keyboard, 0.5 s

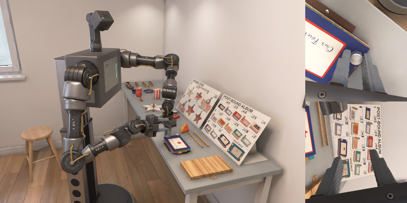R 76 535 1109, 83 16 54, 8 -98 17, 43. L 101 687 1271, 0 100 0, -62 0 79, 19. Base. Camera 731, 0 34 94, 100 -1 0

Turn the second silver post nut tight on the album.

L> e35 x4
